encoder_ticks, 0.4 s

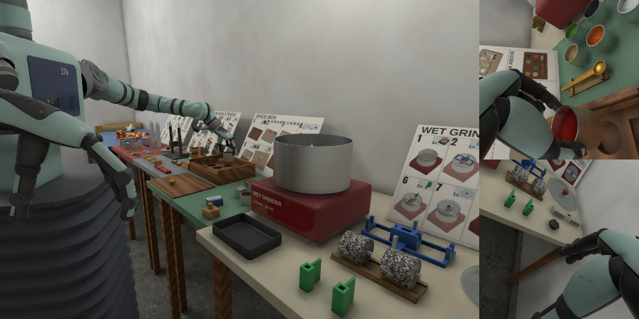R joints 30 140 -57 138 84 -13 45, 310 -428 261, 0 0 -100, 100 0 0, 81, tips 13 -10 103, 18 89 104, 3 90 105. L joints 27 75 -33 97 81 -51 7, 503 411 123, 9 18 -98, -88 48 0, 24, tips 12 -14 104, 13 -63 105, 5 -38 53. Torso joints 301. Base. Camera 445 -671 364, 10 97 -24, 99 -10 -2
2395,3639,1394,3617,3003,1895,2561,81,13,-10,103,18,89,104,3,90,105,2354,2901,1677,3150,2974,1469,2128,24,12,-14,104,13,-63,105,5,-38,53,301,0,0,2048

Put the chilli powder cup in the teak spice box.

2395,3639,1394,3617,3003,1894,2562,81,13,-10,103,18,89,104,3,90,105,2332,2919,1717,2961,3187,1497,1832,9,15,-33,100,14,-46,101,5,-38,53,301,0,0,2048
